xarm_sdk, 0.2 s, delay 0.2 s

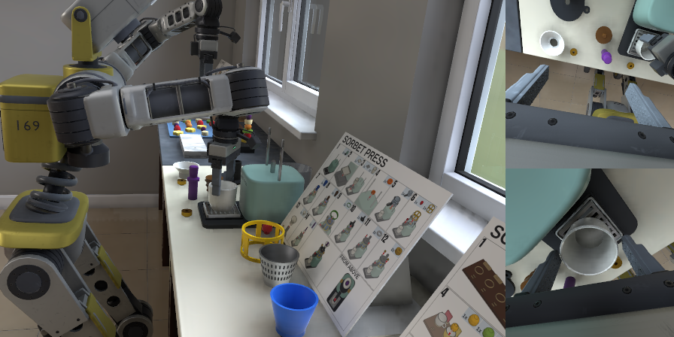R 361 52 90, 0 0 -100, -49 -87 0, 87. L 325 251 327, 0 -1 -100, 0 -100 1, 110. Base. Camera 170 -1063 497, 22 93 -30, 97 -21 8
right.set_servo_cartesian([361.3, 51.7, 89.7, -180.0, 0.0, -29.6])
right.set_gripper_position(673)
left.set_servo_cartesian([325.1, 250.8, 327.0, 179.6, 0.0, 0.2])
left.set_gripper_position(850)
base.move(0.0, 0.0, 0.0)

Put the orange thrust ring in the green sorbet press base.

right.set_servo_cartesian([370.2, 4.2, 145.9, -179.9, -0.1, -21.0])
left.set_servo_cartesian([325.0, 250.7, 327.1, 179.6, 0.0, 0.2])
base.move(-0.3, 0.0, 0.0)
